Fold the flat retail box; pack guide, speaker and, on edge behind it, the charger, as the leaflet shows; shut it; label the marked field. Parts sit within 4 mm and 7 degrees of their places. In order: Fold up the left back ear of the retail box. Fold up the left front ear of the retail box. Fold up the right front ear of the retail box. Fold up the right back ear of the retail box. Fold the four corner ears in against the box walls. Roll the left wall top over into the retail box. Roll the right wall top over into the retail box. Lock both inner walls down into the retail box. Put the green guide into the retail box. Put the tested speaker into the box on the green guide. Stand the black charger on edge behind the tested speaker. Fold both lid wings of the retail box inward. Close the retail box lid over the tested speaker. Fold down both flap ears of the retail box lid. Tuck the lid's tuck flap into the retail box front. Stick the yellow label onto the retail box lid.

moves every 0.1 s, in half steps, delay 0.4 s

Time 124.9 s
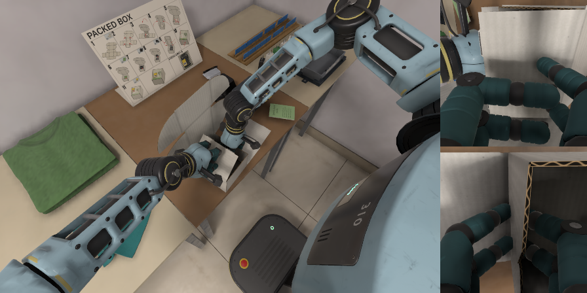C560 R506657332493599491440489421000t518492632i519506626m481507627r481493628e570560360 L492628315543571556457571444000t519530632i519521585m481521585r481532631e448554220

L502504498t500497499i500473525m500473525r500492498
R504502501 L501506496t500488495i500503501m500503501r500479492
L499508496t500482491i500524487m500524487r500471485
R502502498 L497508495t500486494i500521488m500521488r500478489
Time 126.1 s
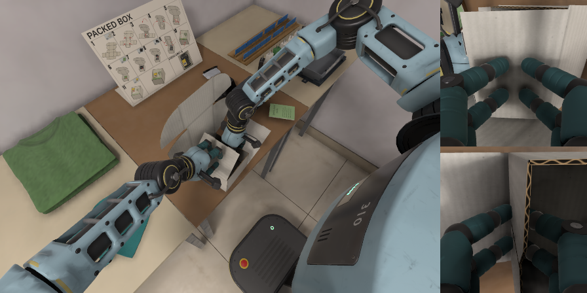C560 R506657333491599488440485422000t518493631i519506626m481507627r481493628e572561361 L491630314543571556457571444013t519516630i519486630m481485630r481514630e448555218

L505498505475500519500t500499499i500499500r500499500
Lr500499500
Lt500499499
hold
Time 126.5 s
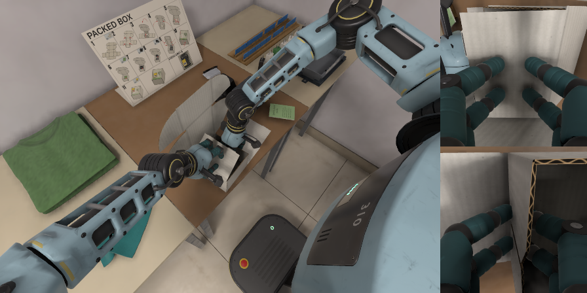C560 R506657332491599488440485422000t518493631i519506626m481507627r481493628e572561361 L491631314538579549452561438019t519519632i519483631m481483631r481518631e450548225

hold
hold
hold
L502500498495500505500t500512500i500487500m500486500r500512500
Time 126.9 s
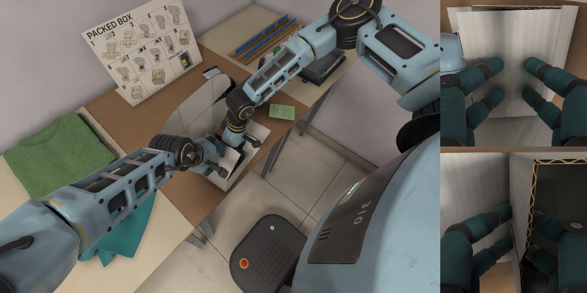C560 R506657333491599488440485422000t518493631i519506626m481507627r481493628e572561361 L492631314531586540447550431018t519517631i519483631m481483631r481517631e454541232

L501500496488500510500t500524500i500471499m500471499r500524500
L499500496488500510500i500469498m500468498
L499500496492500508500i500474497m500474497
L497502495i500490499m500483497
L497502493498500502500i500503501m500491498
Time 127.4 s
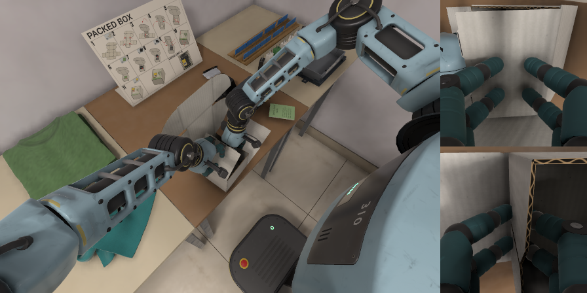C560 R506657333491599488440485422000t518493631i519506626m481507627r481493628e572561361 L492631314530587539447549431023t519520631i519481631m481481631r481519631e455541232

L497502493i500508501m500506501
L497504493i500508501m500511502
L497504493i500507501m500512502
L497504493
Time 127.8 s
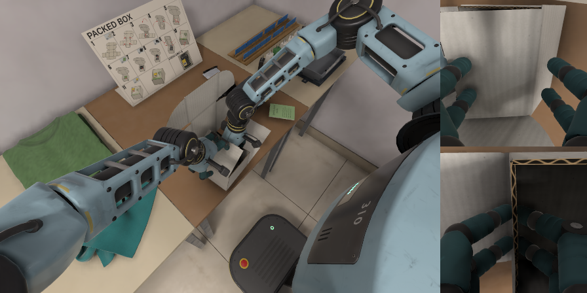C560 R506657333491599488440485422000t518493630i519506626m481507627r481493628e572561361 L491631313526590534444543429074t519541631i519450629m481449629r481540631e457538235

L497504493502500500500i500504501m500504501
L497504493504500499500
L497504493505500497500
L497506493505500497500
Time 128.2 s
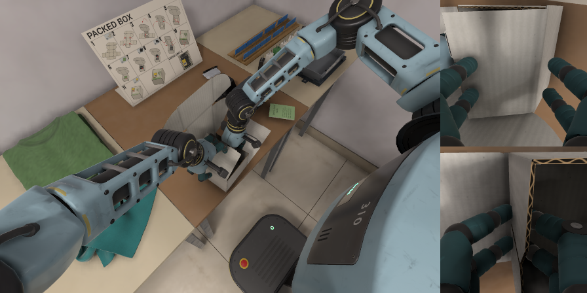C560 R506658333491599488440485422000t518493630i519507627m481507627r481493628e572561361 L490632312526591533445542428066t519541631i519459631m481456630r481541631e456539234

L497506493507500495500
R502500498498500502500 L497508493510500492500i500499500
R502500498495500503500 L497510493513500489500
R502500498492500506500 L499510496515500487500
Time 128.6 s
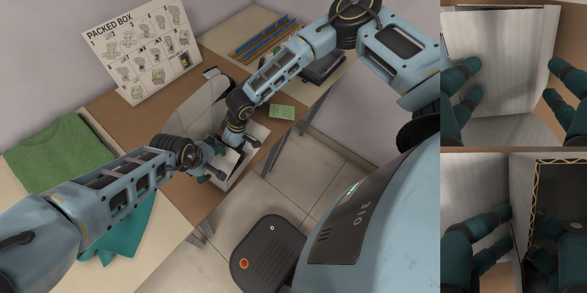C560 R506657333491599488440485422000t518493630i519507627m481507627r481493628e572561361 L490632311527589536445545429064t519541631i519461631m481459631r481541631e455540232

R502500500490500508500 L502512500517500487500i500499500
R504500501488500510500 L505514505517500487500
R504500501486500509500 L508518508510500494500
R502500500485500511500 L512518511500500502500
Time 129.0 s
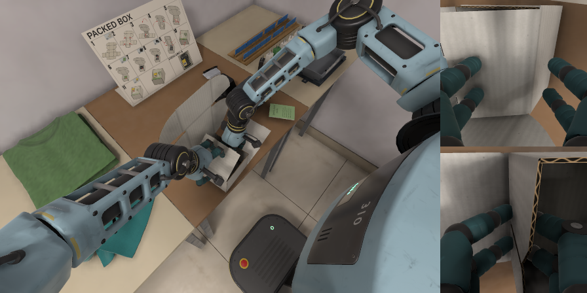C560 R506657333490599487440483422000t518493630i519507627m481507627r481493628e573561361 L489634311532585541448552432065t519541631i519460631m481459631r481541631e452545227

R502502498485500511500 L512518511488500510500
R504502501487500511500 L512520511480500516500i500500499
R504502501490500508500 L508522508478500518500
R502500500492500506500 L507524506480500516500
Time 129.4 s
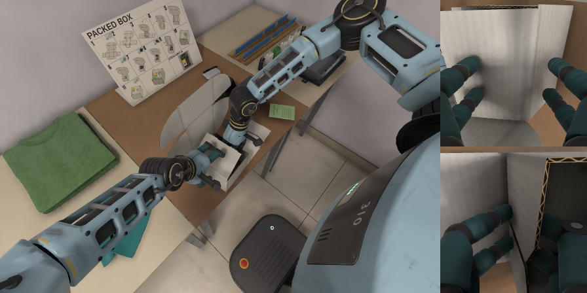C560 R506657333485597480441475423000t518493630i519507627m481507628r481493628e578564363 L490637312537580548451560437066t519541631i519459631m481459631r481541631e450549226

L503524503485500513500
L502524500
R501500496500500500500 L500524498i500500501
R501500496502500498500 L501526496502500500500
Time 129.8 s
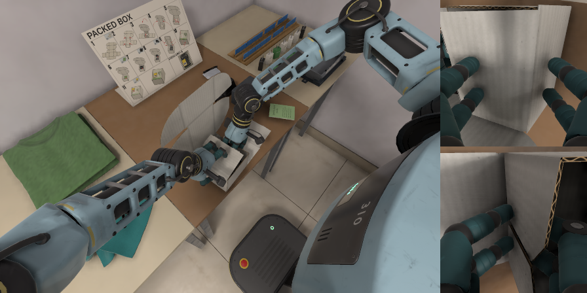C560 R506657333479594474442466425000t518493630i519508627m481507628r481493628e581566364 L491640313531586540447551432066t519541631i519459631m481459631r481541631e454545235

R501498496507500495500t501500500 L501524496502500498500
R499498496510500492500 L501526496503500497500
Rt501501500 Li500503501
Rt501505500 L502520498m500503501
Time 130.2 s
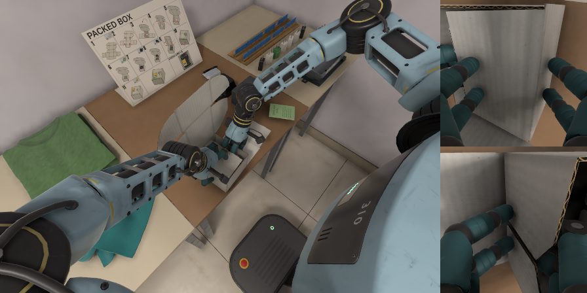C560 R506658333478594472443465426000t518493630i519508627m481508628r481494628e582566365 L491644314526590534445543429066t519541631i519459631m481459631r481541631e457544241

Rt501508499i500491495 Li500505501m500504501
Rt500511497
Li500506501m500505501
Li500507502m500506502
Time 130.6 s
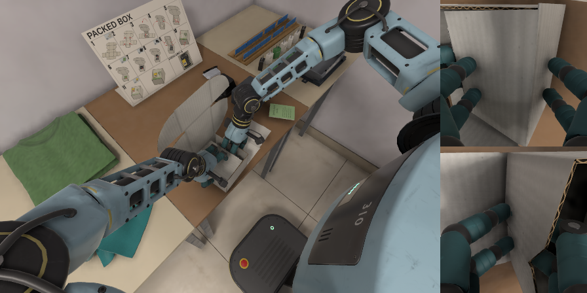C560 R507658333482596477441470425000t519490631i519505627m481507628r481494628e579565364 L491646313529588538446548431069t519541631i519456631m481456630r481541631e455546239

R499498494492498506500
R499498494485498513500 Li500508502m500506502
R499500496485500513500 Li500508501m500507501
Rt499502498
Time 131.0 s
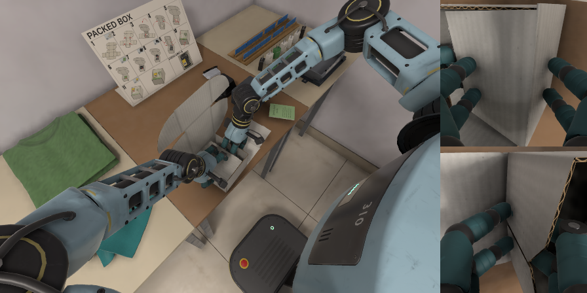C560 R507658333482596477441471425000t519491632i519506628m481507628r481493628e579565364 L491646313529588538446548431069t519541631i519456630m481456630r481541631e455547239

R502500498502500498500t499503496 Lm500499500
R501498496515500489500t499504495 Li500501499m500497499
R499498494522500482500t499508494 Li500500499
R499498496527500481500t499511494i500491495 Li500499499
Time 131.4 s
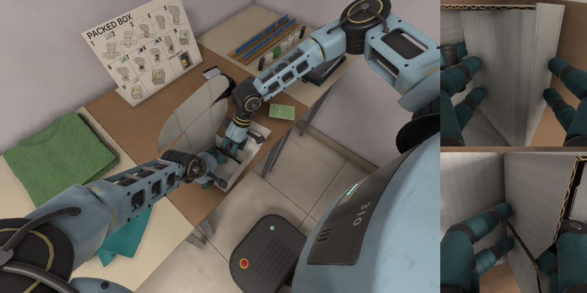C560 R506657333477593470443462427000t519492632i519508628m481508628r481494628e583567365 L491648314528589536446546430063t519541631i519462632m481462632r481541631e456547241

R499498496520500486500t500513496
Li500499500
Li500499500
hold
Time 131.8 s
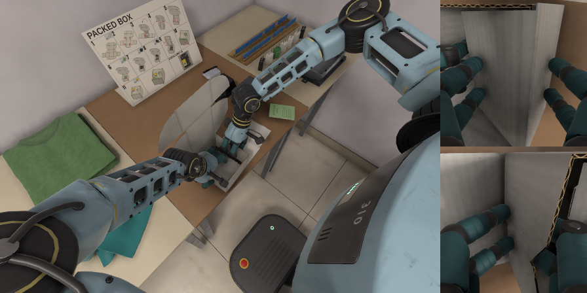C560 R506657333483596478441473424000t518491629i519505627m481508628r481494628e577563363 L491648313528589536445546430063t519542631i519462631m481460631r481542631e456546242

Li500498500
Lt500496500i500504500m500504500
R500500498498500502500i500492497 L500500498498500502500t500495500i500505500m500505500
R502498500495500503500 L500504498495500505500t500499500m500505500
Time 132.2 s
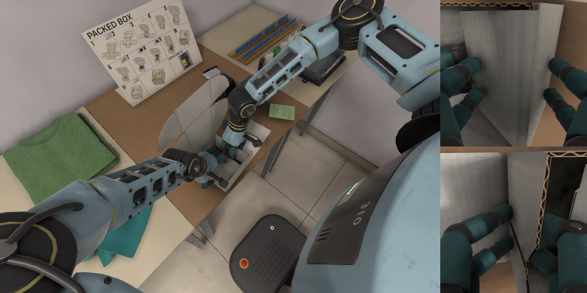C560 R506657333488598485440481422000t518494630i519507627m481507628r481494628e574562362 L491648313528589536445546430064t519542631i519461631m481459631r481542631e456546242

R502498500500500502500i500492496 L500506498492500506500t500501500i500499500m500505500
R502498498505500497500 L500508498492500508500m500505500
R501498496512500492500 L499508496490498508500t500498500i500502500m500502500r500498500
R499498496515500489500 L499506494490500508500t500493500i500511499m500508499r500491500
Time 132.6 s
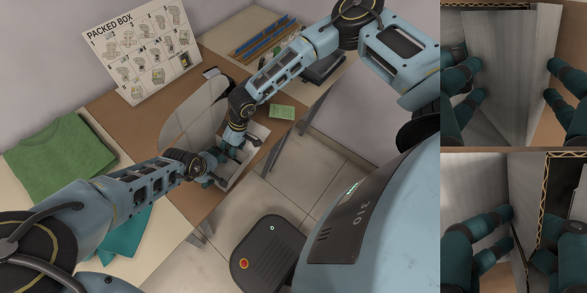C560 R506657333488598483440479422000t518494630i519508628m481507628r481494628e575562362 L491648313527590535445544429060t519539631i519463631m481463631r481541631e457546242

R498498498512500490500 L497506493490500508500m500508499
R500498498508500494500 L499506494490500508500t500493500i500510499m500509499r500491499
L499504496490500508500t500493499i500508499m500508499r500492499
L499504496490500508500t500493499i500507499m500508499r500492499
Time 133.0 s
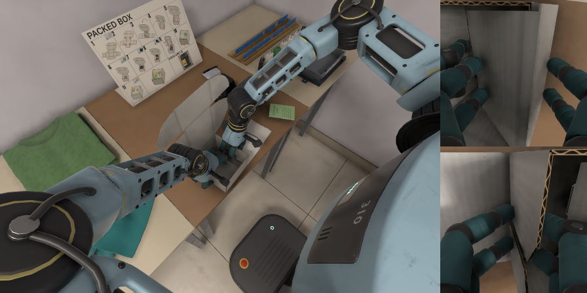C560 R506657333491599488440485422000t518495630i519509628m481507628r481494628e572561361 L491650313523593530443537427057t519538631i519465631m481466631r481539631e459544246

L499504494490500508500t500493499i500507499m500508499r500492499
L497504493490500508500t500493499i500508499m500508499r500492499
L497504493490500508500t500493499i500509498m500509498r500491498
L497504493490500508500t500492499i500510498m500510498r500490498
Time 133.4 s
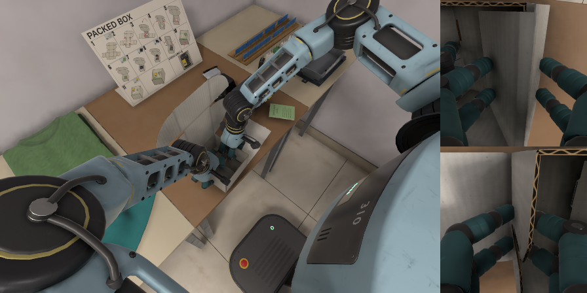C560 R506657333494599492439490421000t518495630i519509628m481507628r481494628e570560360 L490651312518595524441530425040t519530630i519474630m481474630r481531631e462543249

L497502493492500506500t500492499i500510498m500510498r500490498
L497502493495500505500t500492499i500510498m500510498r500490498
L497500493t500492498i500510497m500511497r500489497
L496500491t500492498i500510497m500511497r500488497
